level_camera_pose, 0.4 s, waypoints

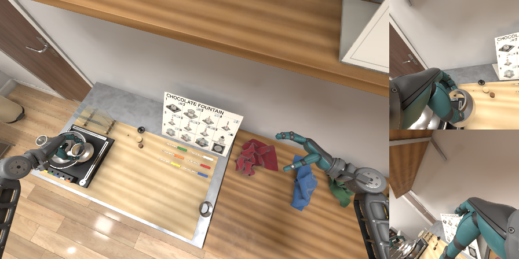R 308 560 141, -94 34 -1, -2 -1 100, 96, tips 15 -12 123, 21 106 124, 4 106 125, -13 107 122. L -501 687 182, 25 97 2, 10 -1 -100, 50, tips 15 -13 125, 24 -78 126, 6 -78 125, -10 -42 56. Base. Head 0 68. Camera 985, 0 93 37, 100 0 0
R577640285406534499498499600096t500500500i500500500m500500500r500500500 L375672295525597502510499400050t500500500i500500500m500500500r500500500 B500500500 E500500

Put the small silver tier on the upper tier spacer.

L353659300523597506526500403036t503476496i499512498m500512497r500499500 E499500
